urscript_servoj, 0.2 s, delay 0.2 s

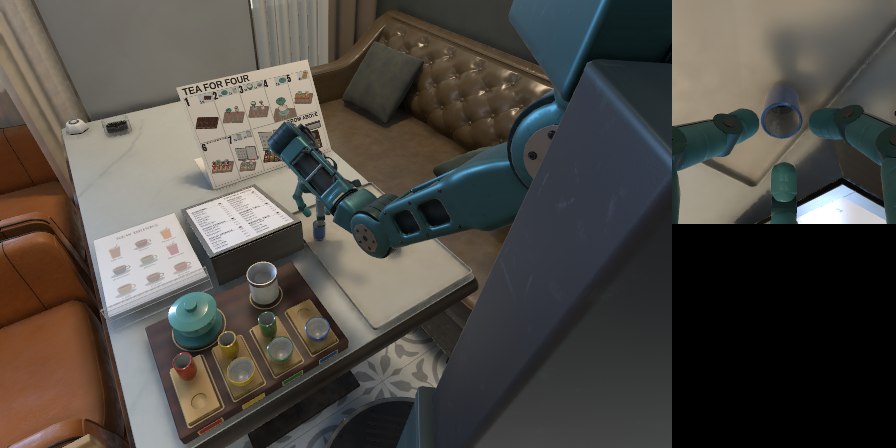R joints -50 33 74 -42 -106 -98, 432 317 89, -1 0 -100, -71 70 0, 39, tips 0 -28 152, 24 14 153, -24 14 153. Torso joints 660. Base. Camera -259 191 726, 72 8 -69, 13 -99 2
servoj([-0.8813, 0.5728, 1.2990, -0.7263, -1.8580, -1.7051])
rq_move(188)
set_thumb([0.000, -0.028, 0.152])
set_index([0.024, 0.014, 0.153])
set_middle([-0.024, 0.014, 0.153])
set_torso([0.660])
set_base([0.000, 0.000, 0.0000])

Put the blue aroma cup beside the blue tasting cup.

servoj([-0.8807, 0.5669, 1.2673, -0.7283, -1.8309, -1.6746])
rq_move(187)
set_thumb([0.000, -0.027, 0.152])
set_index([0.024, 0.014, 0.152])
set_middle([-0.025, 0.014, 0.153])
set_base([0.000, 0.000, 0.0001])
